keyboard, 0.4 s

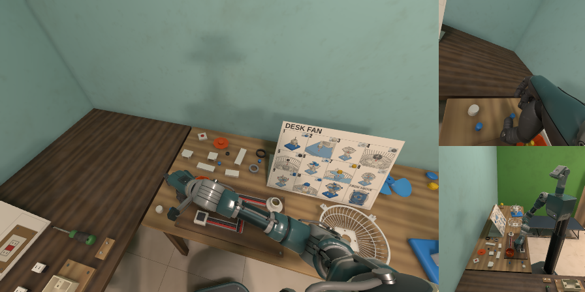R -171 605 306, -35 93 11, -62 -31 72, 27, tips 16 18 106, 16 76 107, 6 43 74, -10 40 66, -21 39 60. Base. Camera 726, 0 75 66, 100 0 0

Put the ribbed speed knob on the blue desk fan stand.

> a35 f55 s5 k17 e6 l1
